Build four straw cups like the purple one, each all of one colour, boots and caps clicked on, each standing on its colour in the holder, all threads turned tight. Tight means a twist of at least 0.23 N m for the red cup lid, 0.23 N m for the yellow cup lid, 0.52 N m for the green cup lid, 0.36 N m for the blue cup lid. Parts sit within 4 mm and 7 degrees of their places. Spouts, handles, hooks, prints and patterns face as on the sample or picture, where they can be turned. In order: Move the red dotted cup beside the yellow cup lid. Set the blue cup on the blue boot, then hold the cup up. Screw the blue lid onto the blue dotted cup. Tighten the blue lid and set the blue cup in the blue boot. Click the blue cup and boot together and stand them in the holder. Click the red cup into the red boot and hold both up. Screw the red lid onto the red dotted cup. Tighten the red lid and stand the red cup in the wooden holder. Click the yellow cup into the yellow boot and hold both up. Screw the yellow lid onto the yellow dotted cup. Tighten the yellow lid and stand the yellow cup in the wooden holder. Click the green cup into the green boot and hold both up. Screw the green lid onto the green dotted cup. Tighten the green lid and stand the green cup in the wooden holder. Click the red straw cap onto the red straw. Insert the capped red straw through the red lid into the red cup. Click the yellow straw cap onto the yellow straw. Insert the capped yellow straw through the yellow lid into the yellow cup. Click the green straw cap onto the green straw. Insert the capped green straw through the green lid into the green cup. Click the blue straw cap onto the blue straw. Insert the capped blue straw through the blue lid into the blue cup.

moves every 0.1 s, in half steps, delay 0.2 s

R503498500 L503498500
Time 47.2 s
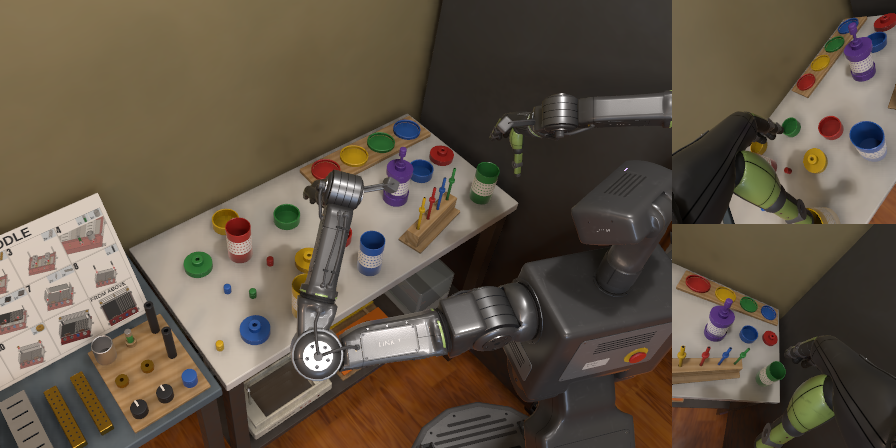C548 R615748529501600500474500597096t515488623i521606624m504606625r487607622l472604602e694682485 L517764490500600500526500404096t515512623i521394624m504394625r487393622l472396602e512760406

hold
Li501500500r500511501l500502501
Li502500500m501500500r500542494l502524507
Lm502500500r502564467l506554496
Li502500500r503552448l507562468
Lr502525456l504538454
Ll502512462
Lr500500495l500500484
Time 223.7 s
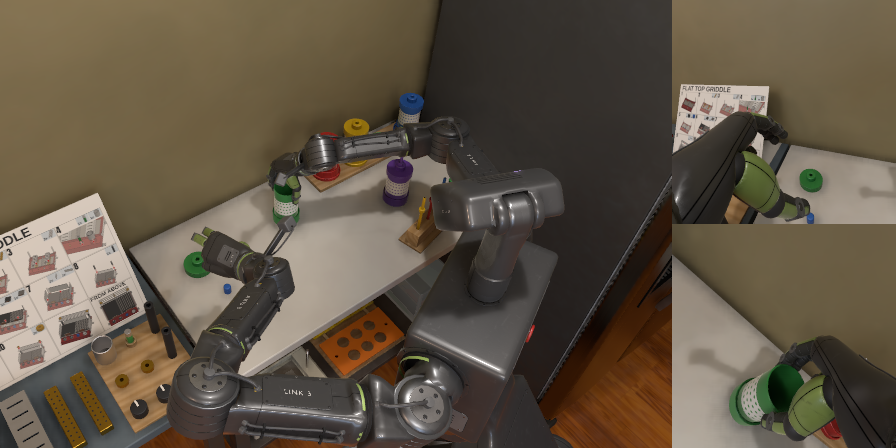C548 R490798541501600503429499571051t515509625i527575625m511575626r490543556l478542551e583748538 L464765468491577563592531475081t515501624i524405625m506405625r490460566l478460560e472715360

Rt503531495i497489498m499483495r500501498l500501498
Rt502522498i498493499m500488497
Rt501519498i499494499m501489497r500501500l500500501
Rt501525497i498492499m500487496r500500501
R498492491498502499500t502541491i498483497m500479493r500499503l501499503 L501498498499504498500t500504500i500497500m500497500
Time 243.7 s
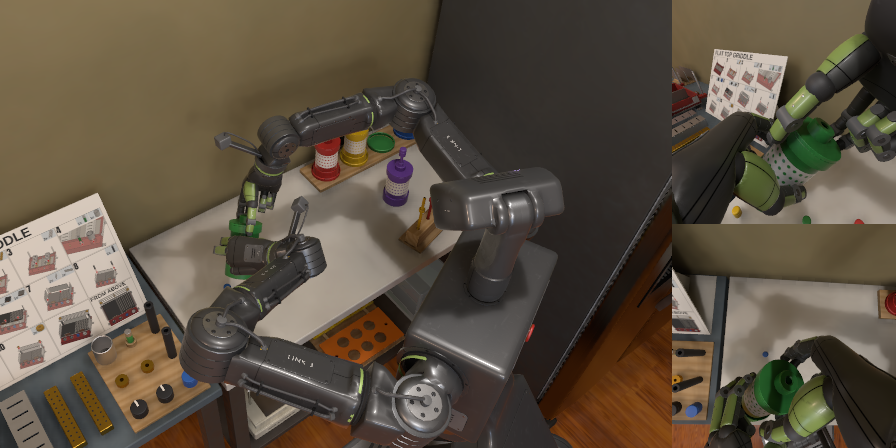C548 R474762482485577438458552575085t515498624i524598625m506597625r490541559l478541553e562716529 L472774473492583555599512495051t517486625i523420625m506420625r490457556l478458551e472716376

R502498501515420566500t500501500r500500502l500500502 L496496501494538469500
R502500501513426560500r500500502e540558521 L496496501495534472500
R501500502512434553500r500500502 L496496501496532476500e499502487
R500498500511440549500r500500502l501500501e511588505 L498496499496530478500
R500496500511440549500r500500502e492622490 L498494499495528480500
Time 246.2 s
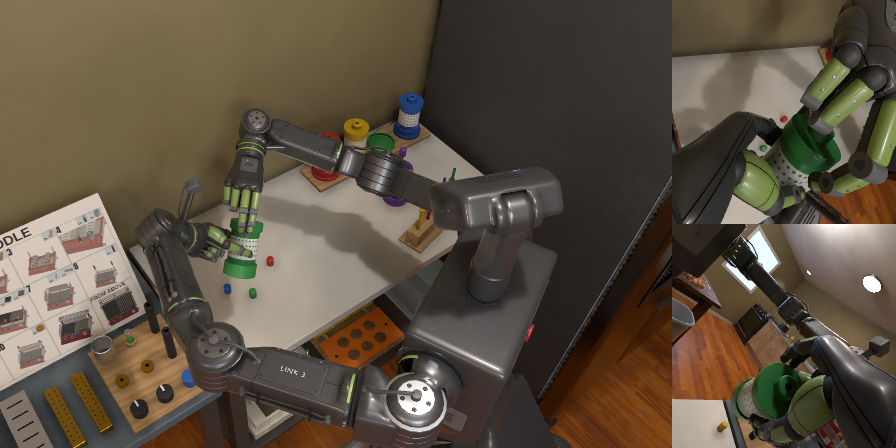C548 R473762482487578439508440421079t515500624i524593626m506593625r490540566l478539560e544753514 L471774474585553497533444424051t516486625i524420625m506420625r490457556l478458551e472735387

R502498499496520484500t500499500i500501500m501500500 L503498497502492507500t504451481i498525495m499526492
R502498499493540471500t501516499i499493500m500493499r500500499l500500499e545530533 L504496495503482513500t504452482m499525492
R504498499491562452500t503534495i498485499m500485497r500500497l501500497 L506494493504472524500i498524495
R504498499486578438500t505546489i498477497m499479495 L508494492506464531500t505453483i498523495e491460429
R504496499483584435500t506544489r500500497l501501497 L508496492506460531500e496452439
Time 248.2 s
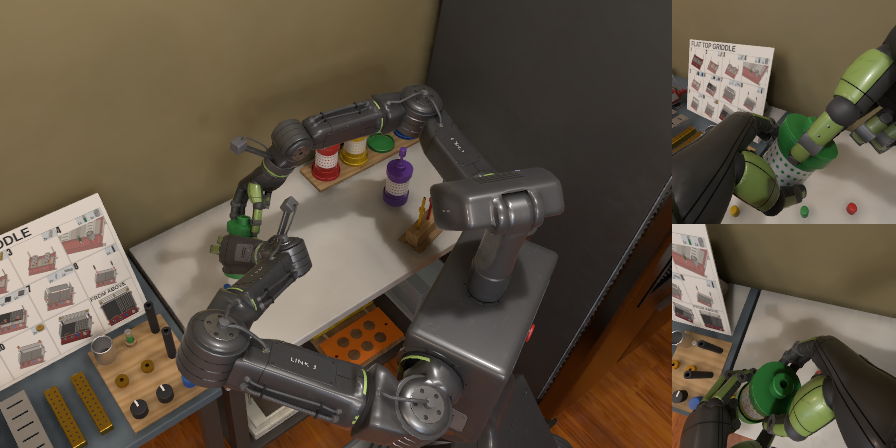C548 R473763482485577438468556577060t512509624i524584625m506583625r490542556l478542551e555718525 L471774474488581557599516499052t519485624i524419626m505419626r490457556l478458551e474712383

R501498496492546462500t520546487m499476493 L504500499502476517500e508532548
L503498497501488511500
Rt524546487m498477494 Lt501458485
R504500501499504496500
R502500501t526546488i496480497m498479495
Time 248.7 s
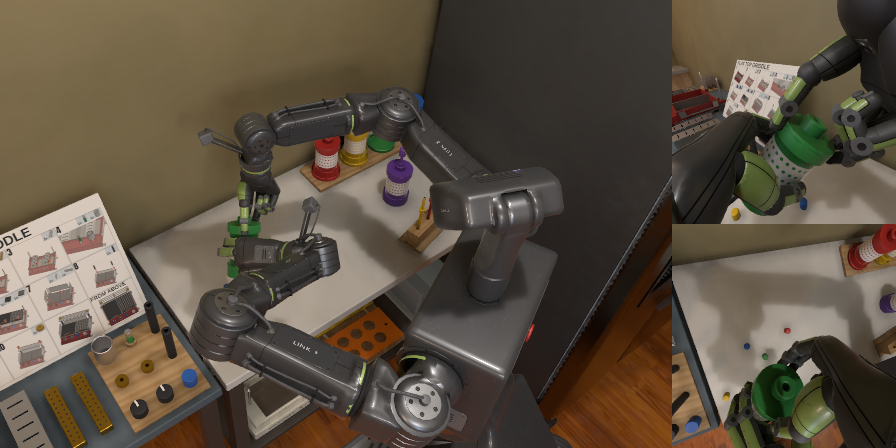C548 R473762482485578439518563575059t504509623i525582625m507583624r490543556l478542551e548714517 L472775474467577555594529516047t519483624i524421626m505421626r490456556l478458551e475718392

Lt499458485
L499494496501494504500t499468491i499517497m500517495
L502494494501492504500t499489498i500506499m500506498
R499500502499504496500t523547487i495479497 Lt500501500i500499500m500499500e500518508
Lt500503500i500497500m500497500
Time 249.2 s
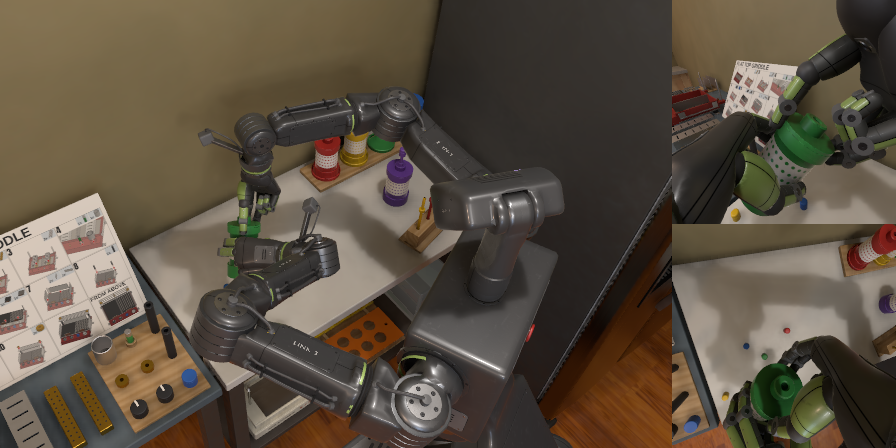C548 R473762482485578439518563576059t509508624i525583625m505582624r490543556l478542551e548714517 L472775474467577555594528517048t519484624i524421626m506421626r489456556l478458551e475718392

Rt515550485i497477496 L502496494501496504500t500504500i500496500m500495500e496524501
R501500496t503548486i499475496m501483496 L507490491t498516500i499487499m500484499r500502503l500501503
R502500499t496546487 L511482484t496518500i499485499m501481498r500501503
R512498510t491545488 L518466474t496512500i499487499m501483498r500501505l501502506
R525494528502502499500t490545488m502483496 L522454467499500502500t497503500i499495499m501496499r500501503l501501503
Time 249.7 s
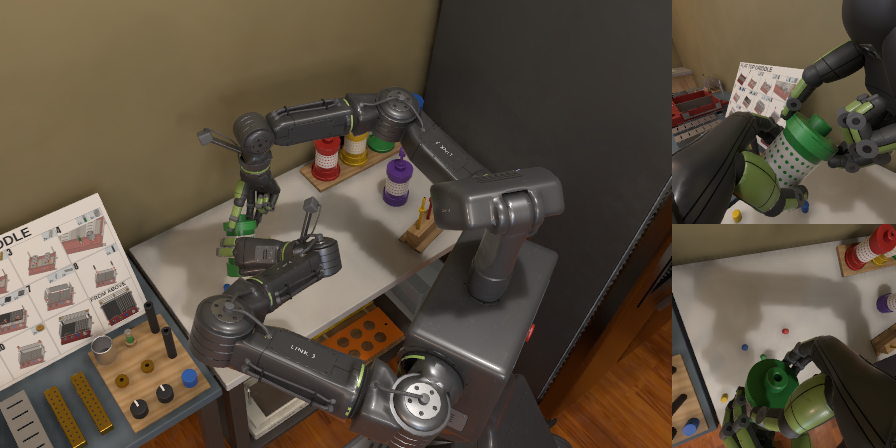C548 R472763483485578439520562575057t532510624i520586625m504579624r490543556l478542551e547714517 L472772473465576555594530519079t518499624i524405625m506405625r490458558l478459553e474720391

R542490557509502498500t490545488i501473496 L520450464500504500500t499498500i500504500m500505500r501503504e497468466
R556488582511500497500t491545487 L511456468500510500500i500506501m500507501r500502504l500500502
R565486597514500495500 L489472480500522500500m500505501
R565486601516500496500t494545487m501480494e565488537 L468490495500534500500i500502500r500500502
R567484604516500496500 L453506506500542500500r500500502l501500502
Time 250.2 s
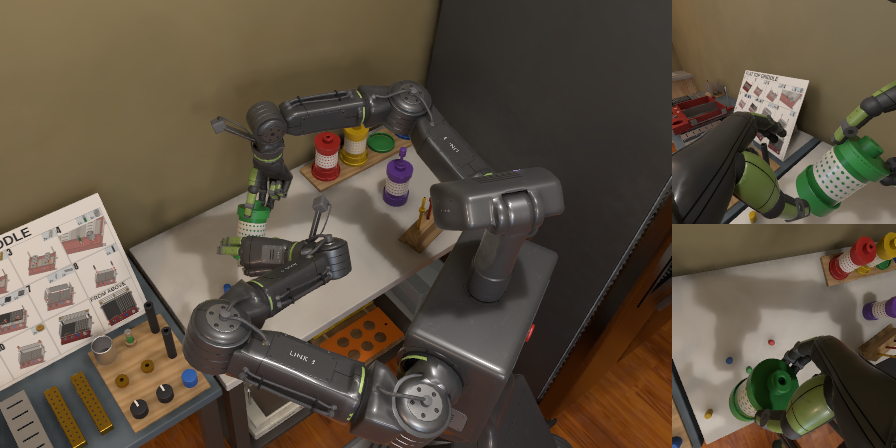C548 R482761497486582444522557579059t522510625i523586626m504581625r490543556l478542551e559713526 L476762466468576557594530513082t515501624i523404625m506404625r490460564l478461557e473714380

R567484602516500496500 L448512508500544500500e492516415
R567484602516500494500 L459512507500536500500e497512437
R567486604516500494500 L474506505500524500500l500500501
R569486604516500496500 L489502503500512500500
R571486605516500496500
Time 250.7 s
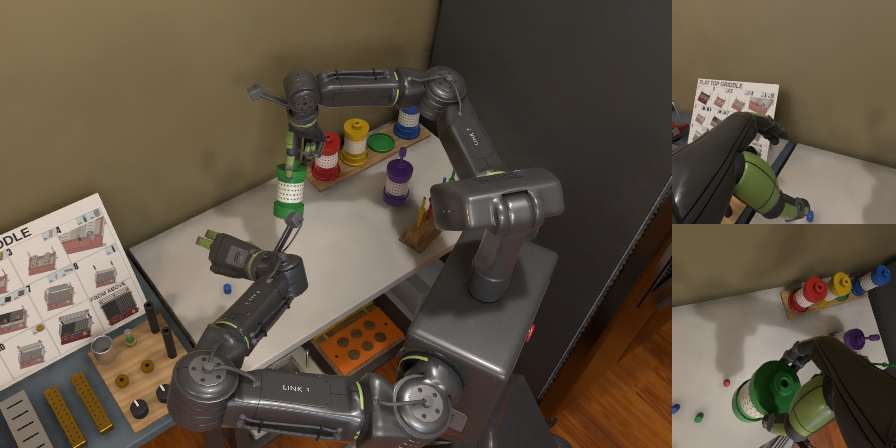C548 R500758526489590457524544586059t514510624i524586626m505583625r490543556l478542551e577712534 L466764468489576564593530480080t515501624i523406625m506406625r490460566l479461559e471717361

R569486604516500496500e555502513
R569486604518500497500e551500510
R567486602518500497500e550502508
R567484602516500496500
R565484601516500496500
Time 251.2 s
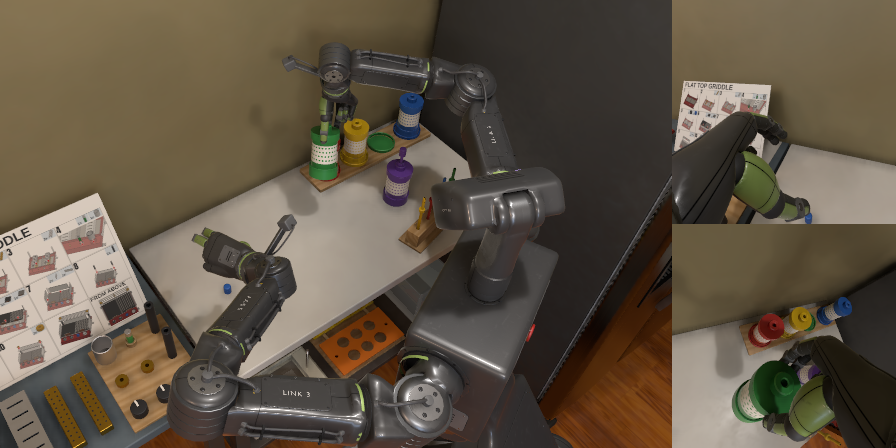C548 R519756555492595470525531592059t514510624i524586626m505583625r490543556l478542551e593713538 L465764468491576564593530477080t515501624i523406625m506406625r490460566l478461560e471717360

R567486602518500497500
R567486602518500497500
R567488602518500497500e527504501
R565494601518500497500
R563504596516500496500
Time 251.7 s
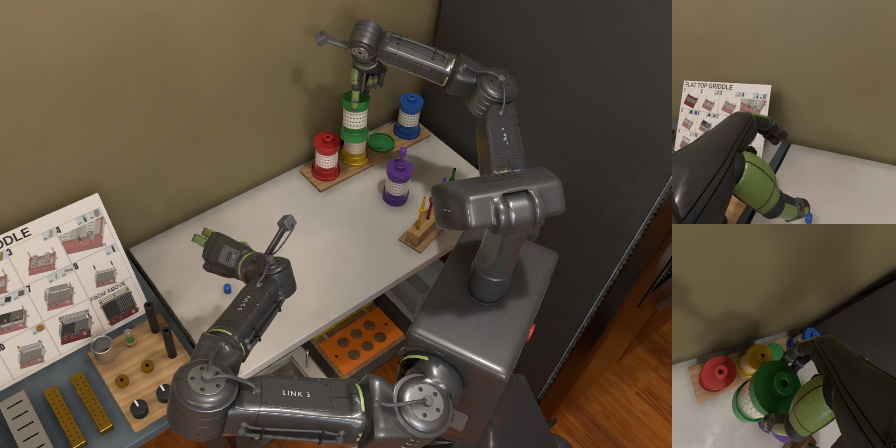C548 R537753584496599484526517595059t514510624i524586626m505583625r490543556l478542551e603716539 L465764468491576564593530478080t515501624i523406625m506406625r490460566l478461560e471717360

R559530587516502496500
R550556576513502497500i497474496m502477494
R536586556511500499500
R525604538508500500500e509530505
R516610523506500500500
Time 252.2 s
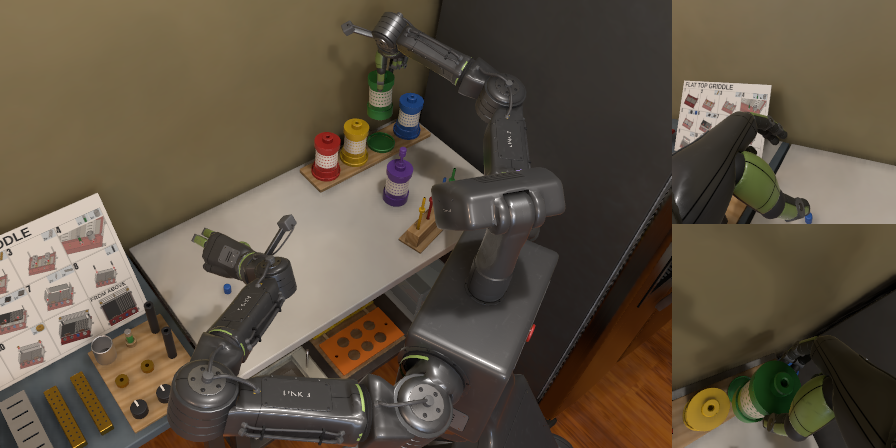C548 R553764610500600497526503596059t514510624i524585626m506583625r490543556l478542551e608722540 L465764468491576564593530478080t515501624i523406625m506406625r490460566l478461560e471717360

R510600515
R507574506
R502546501502500501500
R501518496 L501498496
R499502496
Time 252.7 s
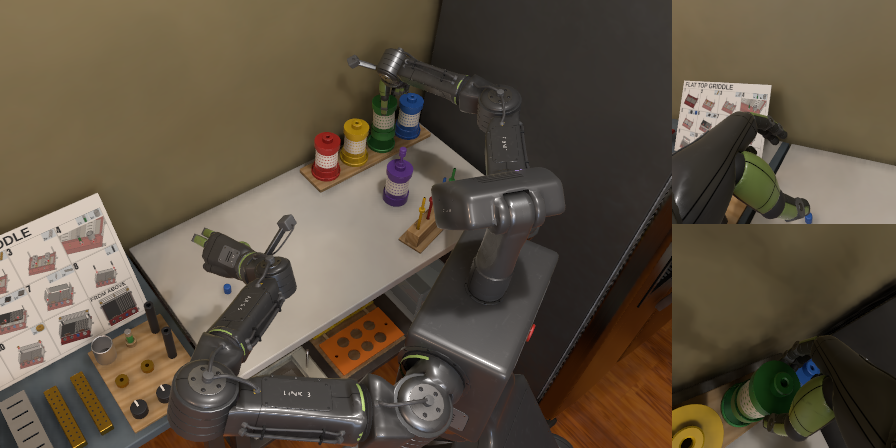C548 R556788615500600500526500596059t514510624i524585626m506583625r490543556l478542551e608729541 L465764468491576564593530478080t515501624i523406625m506406625r490460566l478461560e471717360

Rt505545488
hold
hold
hold
hold
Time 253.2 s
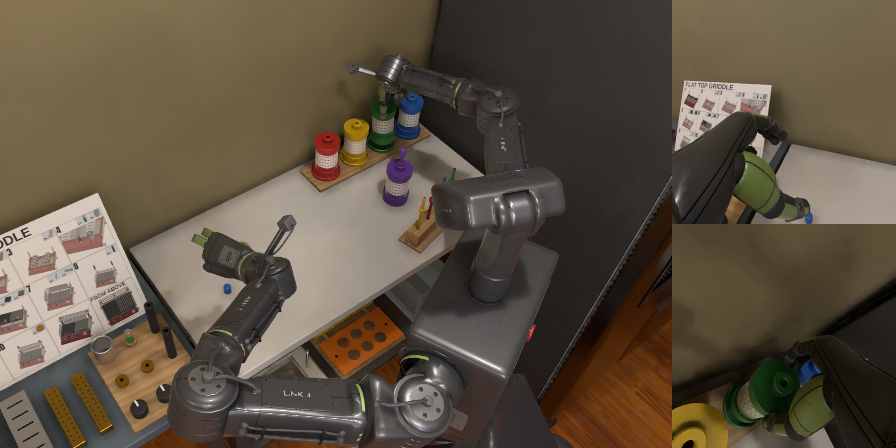C548 R556789615500600500526500596060t515509624i524585626m506583625r490543556l478542551e608729541 L465765468491576564593530478080t515501624i523406625m506406625r490460566l478461560e471717360

R502494494
hold
R501496496
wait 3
R503498497501500502500
R505502495501500504500
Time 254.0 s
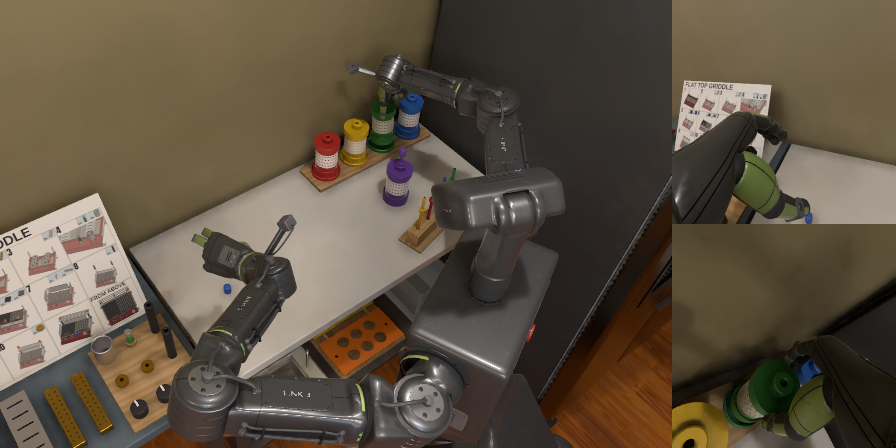C548 R556789615500600500526500596060t515509624i524585626m506583625r490543556l478542551e608729541 L465765468491576564593530478080t515501624i523406625m506406625r490460566l478461560e471717360

R508508494502500507500 L501498496
R508512494502500509500
R507514496
R504514495501500502500
R501510496
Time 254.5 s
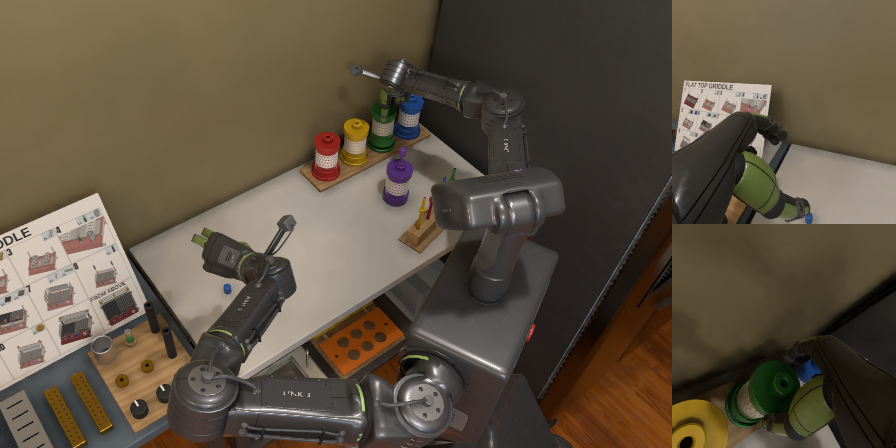C548 R557792614495600501526500596060t515509624i524585626m506583625r490543556l478542551e612730540 L465764468491576564593530478080t515501624i523406625m506406625r490460566l478461560e471717360

R501506496
hold
R501498496
hold
hold
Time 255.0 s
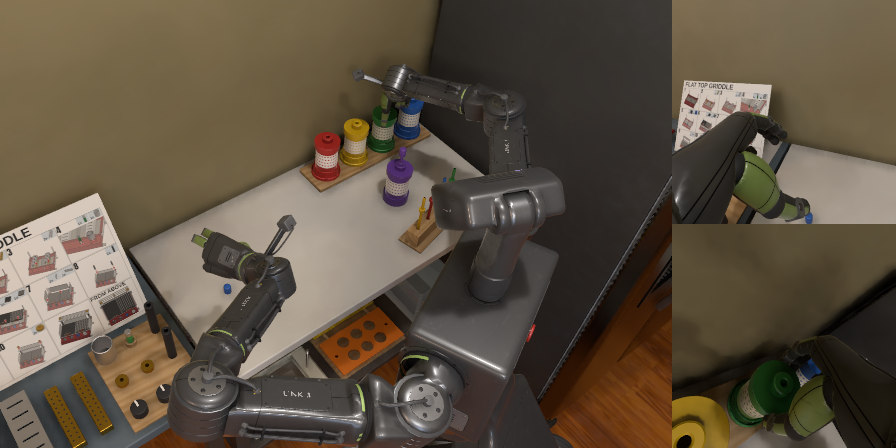C548 R557794614494600502526500596060t515509624i524585626m506583625r490543556l478542551e612731540 L465765468491576564593530478080t515501624i523406625m506406625r490460566l478461560e471717360

R501498498500498500500t503536493i498481498m500483496
Rt501512499i499493500m500494499
Rt500499500i500501500m500501500
R501496496500502500500t500497500i500503500m500503500
R499482496t500496500i500505500m500505500
R496464491500498500500t500485499i499513500m500515500r500500503l500500503
